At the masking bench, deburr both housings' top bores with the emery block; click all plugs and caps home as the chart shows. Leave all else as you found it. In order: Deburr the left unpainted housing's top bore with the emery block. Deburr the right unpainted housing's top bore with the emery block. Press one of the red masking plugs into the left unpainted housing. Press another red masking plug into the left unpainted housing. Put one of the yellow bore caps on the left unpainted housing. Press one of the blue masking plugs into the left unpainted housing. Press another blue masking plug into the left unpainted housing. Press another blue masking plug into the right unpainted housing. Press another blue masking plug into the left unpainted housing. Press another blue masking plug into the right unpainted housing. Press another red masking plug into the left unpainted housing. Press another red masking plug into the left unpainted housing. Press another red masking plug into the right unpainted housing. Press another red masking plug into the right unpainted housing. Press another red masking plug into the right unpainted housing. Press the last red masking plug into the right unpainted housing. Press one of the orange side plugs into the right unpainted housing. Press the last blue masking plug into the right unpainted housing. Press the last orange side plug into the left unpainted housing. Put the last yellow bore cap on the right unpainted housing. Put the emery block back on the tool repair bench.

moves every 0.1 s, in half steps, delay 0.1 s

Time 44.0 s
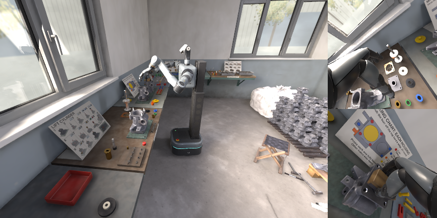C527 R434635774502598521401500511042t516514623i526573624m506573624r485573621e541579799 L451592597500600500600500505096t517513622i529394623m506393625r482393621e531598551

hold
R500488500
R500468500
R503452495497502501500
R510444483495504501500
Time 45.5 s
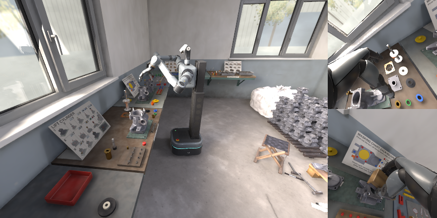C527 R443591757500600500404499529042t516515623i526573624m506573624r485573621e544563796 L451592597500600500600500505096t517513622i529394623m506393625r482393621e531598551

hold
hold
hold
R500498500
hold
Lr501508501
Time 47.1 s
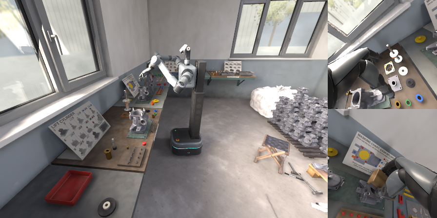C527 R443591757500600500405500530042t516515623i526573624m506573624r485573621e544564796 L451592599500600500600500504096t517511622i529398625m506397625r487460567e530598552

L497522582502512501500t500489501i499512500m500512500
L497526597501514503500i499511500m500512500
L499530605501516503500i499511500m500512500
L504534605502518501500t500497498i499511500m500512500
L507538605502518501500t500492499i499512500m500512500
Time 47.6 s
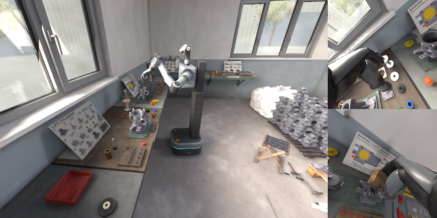C527 R443591757500600500405500530042t516515623i526573624m506573624r485573621e544564796 L450598620499600500600501494065t517497624i527416625m506415625r487460567e521600557

L510540600502518501500t500490500i499512500m500512500
L514544600502520501500t500488500i499512500m500512500
L519548596502522504500t500489500i499506500m500505500
L526552593502522504500t500489500i500504500m500505500
L530556589502520501500t500489500
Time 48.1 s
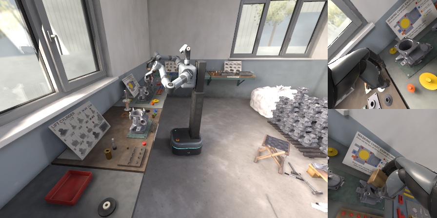C527 R443591757500600500405500530042t516515623i526573624m506573624r485573621e544564796 L453610647498600501597502476034t517483624i525433625m506432625r487460567e510605567

L534560586502522501500t500498499i500503499m500503499
L532562585503522502500t501490498i499507498m500507498r500500497
L532562585503522502500t500497500i500499500m500499500r500500499
L532560585502522501500t500494499i500501499m500502499
L530560586501522503500t499502501i500497501m500497501r500500502
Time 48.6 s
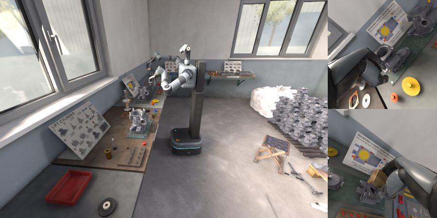C527 R443591757500600500405500530042t516515623i526573624m506573624r485573621e544564796 L462628673497600503589504455017t518471623i525437624m506437624r487460565e504615580

L529560588501522503500t499501501r500500501
L526558588503522502500i500498501
L522556591503522502500
L518554593502520501500e481516561
L513550594502520501500
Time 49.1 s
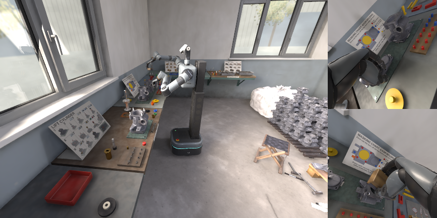C527 R443591757500600500405500530042t516515623i526573624m506573624r485573621e544564796 L469644698496600504578506438020t517471624i525435625m506435624r487460567e500622595

L509550597503520502500
L506548597503520502500
L505544596501518503500
Rm500489496r501495499 L502544600502516501500
L500544600503516502500e497496582
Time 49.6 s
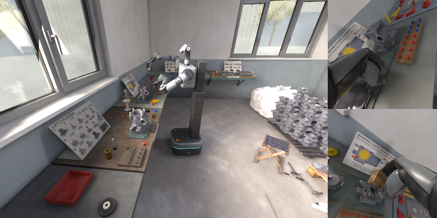C527 R443591757500600500405500530042t516515623i526573624m506573624r485573621e543564796 L471656721495600505566507426020t517471624i525435625m506435625r487460567e497624612

L497540597503516502500
L497536590503514502500
L496532568502510501500
L496528537e504494535
L496520514e500492512
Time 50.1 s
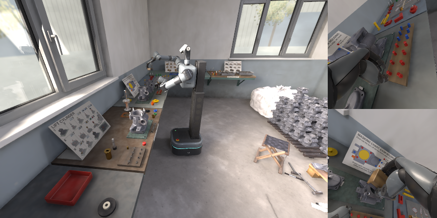C527 R443591757500600500405500530042t516514623i526573624m506573624r485573621e543564796 L471667746495600506556508417020t517471624i525435625m506435625r487460567e498623633

L496508502e497494501
Le499500497
hold
hold
L494500499
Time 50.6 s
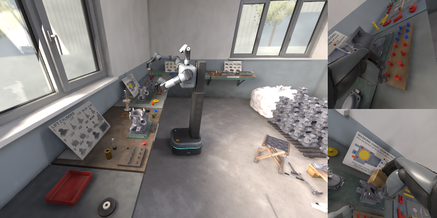C527 R443591757500600500405500530042t516514623i526573624m506573624r485573621e543564796 L470669748495600507556508417020t517471624i525435625m506435625r487460567e498622635

L488504497
L492514498
L498524499t500496500i500503500m500503500
L500526500t500494500i499506500m500505500e502502501
L500524500t500494500m500505500e498496499
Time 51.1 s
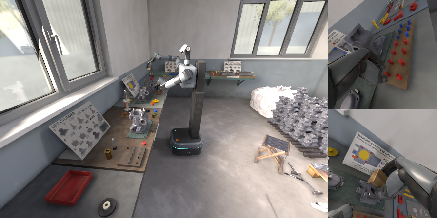C527 R443591757500600500405500530042t516514623i526573624m506573624r485573621e543564796 L469673748495600507556508417016t517469624i525437625m506437625r487460567e498622635

L500514500t500494500i499506500m500505500e498496499
Lt500495500i499506500m500505500
L501500498t500498500m500505500
Lt501494498i500504499m500502499
Lt502484494i499508496m500506496r500500498
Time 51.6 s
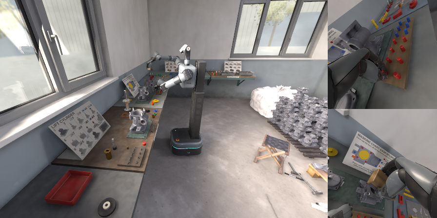C527 R443591757500600500405500530042t516514623i526573624m506573624r485573621e543564796 L469676748495600507556508417005t516465625i524443626m506443625r487460567e498622635

Lt503475489i499512494m500509494r500500497
L500492500t503477490i499512495r500500497
L500474500t503481493i499511496m500508496r500500497
L494462491500498500500t502484494i499510496m500508497r500500497
L481460474500492500500t502485495m500507497r500500497
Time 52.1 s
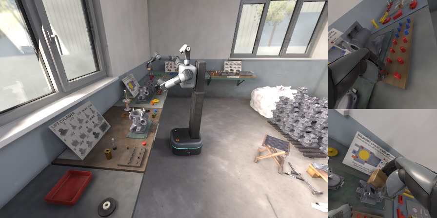C527 R443591757500600500405500530042t516514623i526573624m506573624r485573621e543564796 L469672748495600507556508417002t516462623i524443625m506443624r487460563e497620634

L466456456500486500500t502486495i499509497r500500497
L455444442500480500500m500506497r500500497
L452436436500474500500t502486495i499508497r500499497
L452432436500470500500e483476459
L453428439500470500500t502487496r500499499
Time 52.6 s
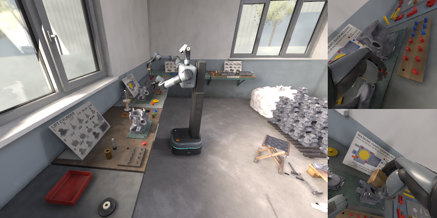C527 R443591757500600500405500530042t516514623i526573624m506573624r485573621e543564796 L459660736494600507568509427003t516462623i524443625m506443624r487459558e494618625

L453424443500468500500r500499499
L453424443498466499500r500499499
L451424442497466501500m500505498r500499499
L450428439497468501500
L447436437498468499500
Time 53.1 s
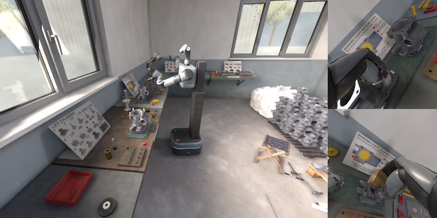C527 R443591757500600500405500530042t516514623i526573624m506573624r485573621e543564796 L445638718492600504588509453003t516463624i524443625m506443624r486458556e490610616

L442444434500468500500
L436456428500468500500e493474477
L432468423500470500500e494476475
L430476422499472502500e497482475
L430486422497478501500e498486476
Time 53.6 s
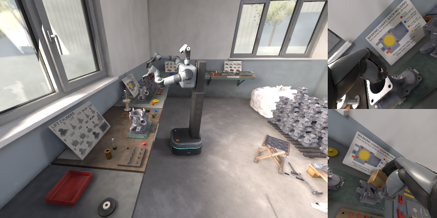C527 R443591757500600500405500530042t516514623i526573624m506573624r485573621e544564796 L428625698492600502598509480003t516463624i524443625m506443624r486457556e488604610

L427490423498486499500e501488472
L435496430500492500500e503494472
L446500442e503496476
L467514461e503500483
L486526484
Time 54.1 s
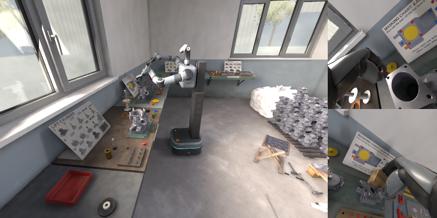C527 R443591757500600500405500530042t516514623i526573624m506573624r485573621e544564796 L412624680492600501599508490003t516463624i524443625m506443624r486457556e489602604

L498528499
hold
hold
hold
hold
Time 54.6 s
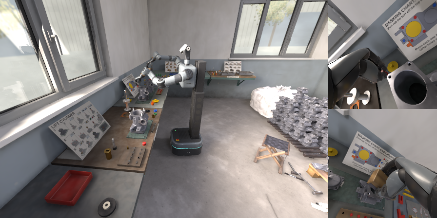C527 R443591757500600500405500530042t516514623i526573624m506573624r485573621e544564796 L411628680491600501599509489003t516463624i524443625m506443624r486457556e490604603

L504508500498500499500t503481492i499511496m500509496r500500501
L506516501497500498500t504476490i499513495m500511495
L504516500497500498500t504475489
L501512498i499514494m500511494
L499510497r500500499
L498510499
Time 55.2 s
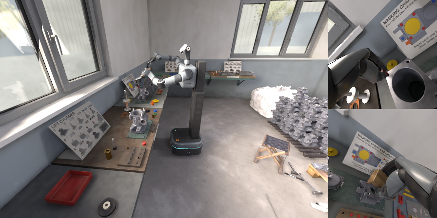C527 R443591757500600500405500530042t516514623i526573624m506573624r485573621e544564796 L412632679493600499599507489001t517461623i524443625m506444624r486457557e490605604

L498514499
L500518500
hold
L499508497
hold
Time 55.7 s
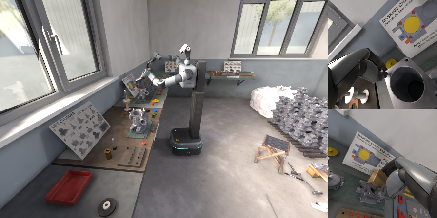C527 R444591757500600500405500530042t516514623i526573624m506573624r485573621e544564796 L412634680492600499599508489001t517462623i524444625m506444624r486457556e490606604

hold
L498516499
L498524499
R498500499 L499532497
L497538498
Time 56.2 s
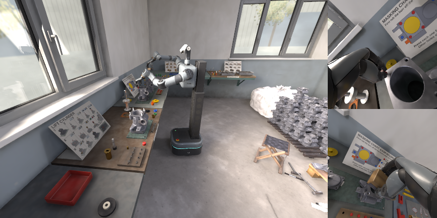C527 R444591757500600500405500530042t516514623i526573624m506573624r485573621e544564796 L412634680491600499599509489001t517461623i524444624m506444623r486457556e490607604

L497538498
L497534498
L495522497
L495508497
L497498498
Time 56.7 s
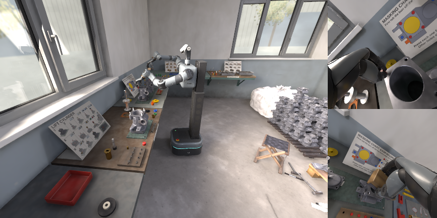C527 R444591757500600500405500530042t516514623i526573624m506573624r485573621e544563796 L412634680491600499599509489001t517461623i524444624m506444623r486457556e490607604

L497490498
hold
Rt502535491i498483496r501494498
hold
hold
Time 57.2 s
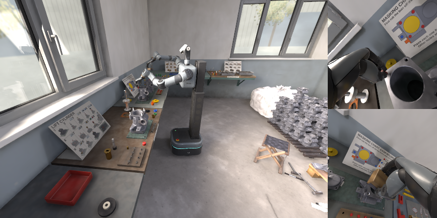C527 R443591757500600500405500530042t516514623i526573625m506573624r485573620e544564796 L412634680493600499599507489001t517462623i524444624m506444624r486457556e490607604

L497496498t502481492i499510496m500508496
L498500499t501493498i500503499m500503499
Lt500501500i500499500m500499500
L498498499
L498484499i500499500m500499500
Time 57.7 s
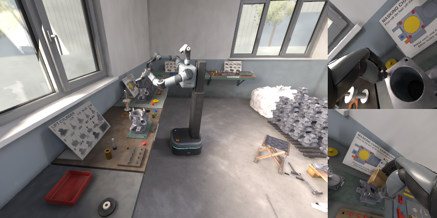C527 R444591757500600500405500530042t516514623i526573625m506573624r485573620e544564796 L412634680493600499599507489005t516464623i524443625m506443624r486457556e490607604

L500468500t500500499i500498500m500498500
L512462512500504500500t500504500i500495500m500495500r500500501e493478500
L528470527500508500500t500507500i501493500m500494500r500501505
L548484548500514500500r500503506
L565496566501520498500r500502507
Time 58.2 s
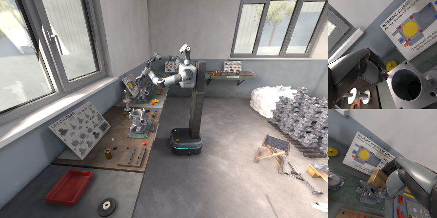C527 R443591757500600500405500530042t516514623i526573625m506573624r485573620e544564796 L415627683492600499599507485016t516469623i525436625m506437624r487458559e489604605

L573508572500524500500r500501505
L575514574500526500500r500500504
L575518574501526498500
L573520572503528499500
L572528570502528501500e502512520
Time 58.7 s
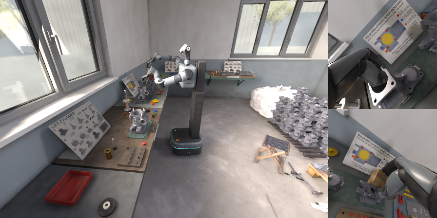C527 R443591757500600500405500530042t516514623i526573625m506573624r485573620e544564796 L435630703493600501593507463019t516471623i525435625m506436624r487460566e490608611

L573534568500530500500
L570546561501530498500
L568556558503530499500
L564562556503528499500
L563562555503528499500
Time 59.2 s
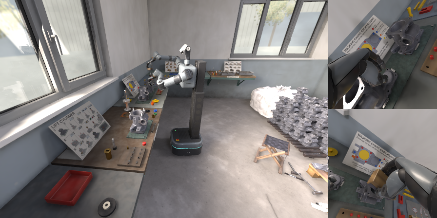C527 R443591757500600500405500530042t516514623i526573625m506573624r485573620e544564796 L454642721493600504579508439019t516471623i525435625m506436624r487460566e492614616

L563560557502528501500
L562558559502526501500
L564556560501524498500e510516537
L564556560501522498500e513514541
Rt504535491r501495499 L559552557502518501500e515516542
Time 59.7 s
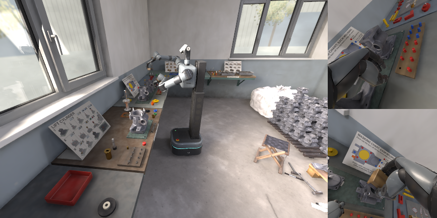C527 R443591757500600500405500530042t516514623i526573625m506573624r485573620e544564796 L471658737495600506562508422019t516471623i525435625m506436624r487460566e495619626

L551546550502512501500
L531538530
L513530513
L505518503
hold
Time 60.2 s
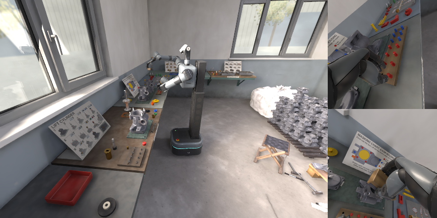C527 R443591757500600500405500530042t516515624i526573625m506573624r485573620e544564796 L480669746495600507556508418019t516471623i525435625m506436624r487460566e498623632

L501500498
hold
L498502499
L498512499
L497524498t500498500i500503500m500502500
L498528499500502500500t500496500i500505500m500504500
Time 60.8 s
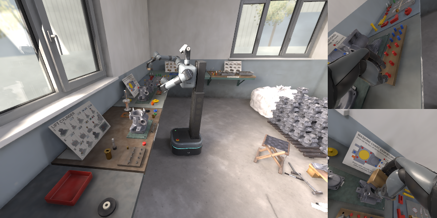C527 R443591757500600500405500530042t516515624i526573625m506573624r485573620e544564796 L480671746495600507556508418019t516471623i525435625m506436624r487460566e499624632

L500524500i500505500m500504501
L500514500t500496501i500505500m500504501
Lt500497500i500505500m500505500
Lt500496500i499505500m500506500
L501500498t500499500i500502500m500506500
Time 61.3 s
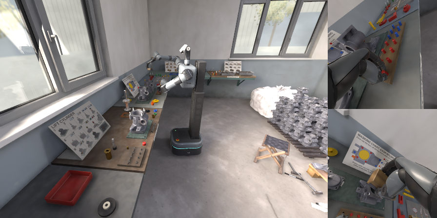C527 R443591757500600500405500530042t516515624i526573625m506573624r485573620e544564796 L480676746495600507555508417008t516466624i525441625m506442625r487460566e500625632

L501498498m500505500
L500484500t501491497i500506498m500503498r500500499
L497468498t502484495i499509497m500504497r500500497
Rt502534491 L482464484500496500500t502486495i499508497
L461468467500492500500t502487496r500500497
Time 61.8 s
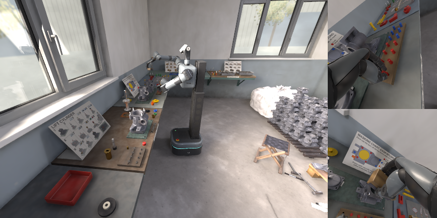C527 R443591757500600500405500530042t516515624i526573625m506573624r485573620e544564796 L479671746495600507556509417003t516464623i524443625m506446624r487460564e498624631

L442460453500486500500t502489497r500500497e482480464
L432452447500478500500r500500497e481478462
L431442444500472500500t502490497i499507498r500500497e484478465
L436438444500470500500t502489497r500500497
L437430445500470500500t502488496i499508497
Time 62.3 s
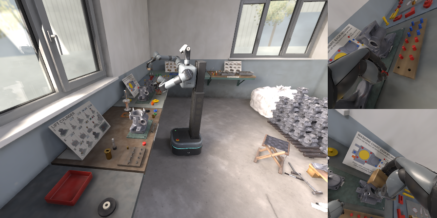C527 R443591757500600500405500530042t516514623i526573625m506573624r485573620e544564796 L463658732494600507570509429003t516465623i524443625m506446624r487460560e494619621

L442428446500468500500t502487496i499509497m500505498r500499498
L442426449499466502500t502486496
L440428449497466501500m500505497r500499499
L434430451498466499500r500499499e484464495
L427438451500466500500e483462497
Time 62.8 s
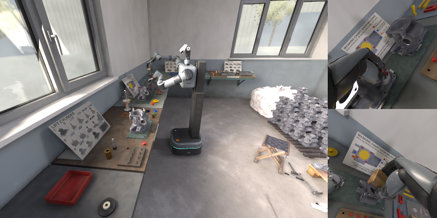C527 R443591757500600500405500530042t516514623i526573625m506573624r485573620e544564796 L446639718492600504588509454003t516464624i524443625m506446624r487459557e491612617

L420448451499468502500
L415456451499470502500
L411462453500472500500
L412468456500474500500
L424478463499480502500
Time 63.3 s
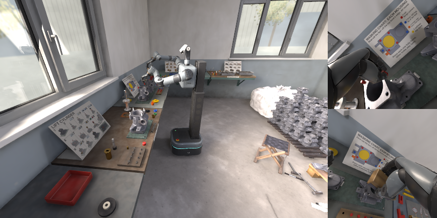C527 R443591757500600500405500530042t516514623i526573625m506573624r485573620e544564796 L423626705492600502598508481003t516464624i524443625m506446624r487458557e488603619

L440490471499486502500
L467510485
L491526495
L501524498
hold
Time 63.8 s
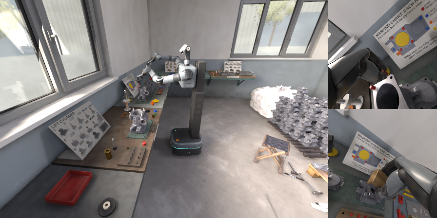C527 R443591757500600500405500530042t516514623i526573625m506573624r485573620e544564796 L413628700491600501599509489003t516464624i524443625m506446624r487458557e488603620

hold
hold
L503504502504500498500t503480492i499513495m500508496r500499500e499498497
L505508503506500494500t504475490i499515494m500510495e500500496
L504510500505500496500t504475489i499516493
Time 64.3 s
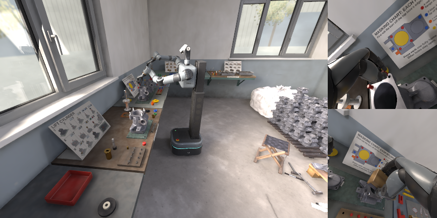C527 R443591757500600500405500530042t516514623i526573625m506573624r485573620e544564796 L413629700492600502599508489002t516463623i524443625m506446624r486458556e488603620

L501510498t504478491i499515494
L498510499t503482493i499513495m500508496
L498510499m500508497
L500514500
L500516500
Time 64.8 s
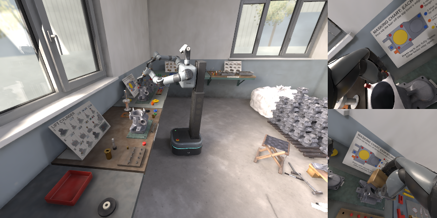C527 R443591757500600500405500530042t516514623i526573625m506573624r485573620e544564796 L413633700494600504599507489002t516463623i524444625m506446625r486457557e488605619

L500510500
L500504500
Lt504479492i499513495m500508496
L500504500t505476491i499515494m500509495
L500506500t505474489i499516493m500511494
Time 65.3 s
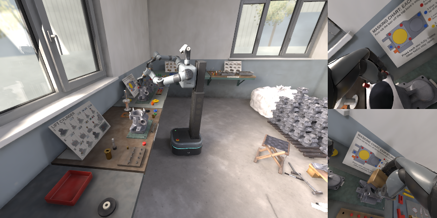C527 R444591757500600500404500530042t516514623i526573625m506573624r485573620e544564796 L413633700493600504599507489002t516463623i524444625m506447624r486457557e488605619

L500514500
L500522500
L500530500m500510495
L500536500
L500536500t504475489i499515494m500511494
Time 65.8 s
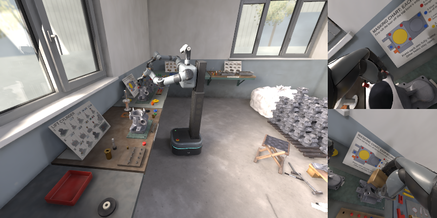C527 R444591757500600500404500530042t516514623i526573625m506573624r485573620e544564796 L414634700492600504599508489001t516463623i524444625m506447624r486457557e489606619

L497532501
L497520501
L497506501
L497496501
L499488502
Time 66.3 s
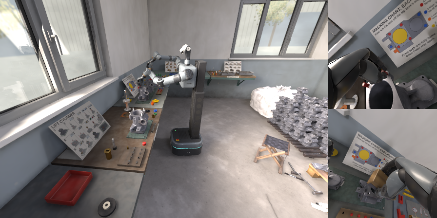C527 R444591757500600500405500530042t516514623i526573625m506573624r485573620e544564796 L414634700493600504599507489001t516463623i524444625m506447624r486457557e488606619

hold
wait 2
L499494502t502487496i499508497m500506497
L499498502t500501500i500501500m500501500
Li500499500m500499500
hold
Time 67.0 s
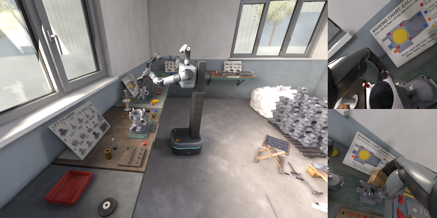C527 R443591757500600500405500530042t516514623i526573625m506573624r485573620e544564796 L413634700494600504599507489004t516466624i524443625m506446625r486457557e488606619

L502482501
L504464500t500500499i500499500m500498500
L516456493t500506500i501492500m500491500r500501502
L535466481t501512500i501487499m500485500r500502506e498492468
L559480468t501513500i501486499m500485500r500503507
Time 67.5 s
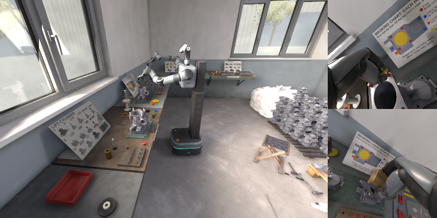C527 R443591757500600500405500530042t516514623i526573625m506573624r485573620e544564796 L416627699493600504599507489014t516469623i525438625m506440624r487458558e488604619

L580494457m500490500r500501506
L589506454498500499500t500504500i500496500r500500504
L594516454
Rt504535491 L591526457r500500502
L590532459498500499500e528532449
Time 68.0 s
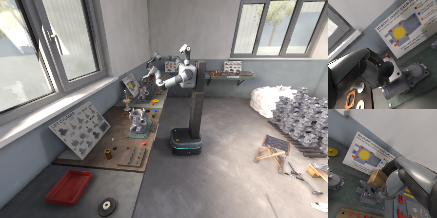C527 R443591757500600500405500530042t516515623i526573625m506573624r485573620e544564796 L440628687492600504599508489036t517480623i526427624m506427625r487460566e493613600

L588542460497500501500e532530447
L583552464
L574568470497500498500
L561580476
L547590480498500499500
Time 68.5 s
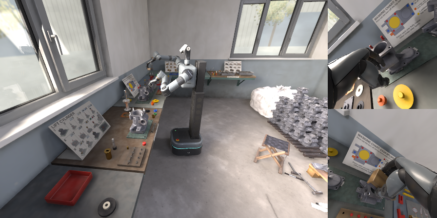C527 R444591757500600500404500530042t517515624i526573625m506573624r485573620e544564796 L461643678492600502599509489036t517480623i526427624m506427625r487460567e503622588

L536594480e540528468
L525596478e538522469
L516590477e535520472
L509572485498500499500e527516483
L504550493
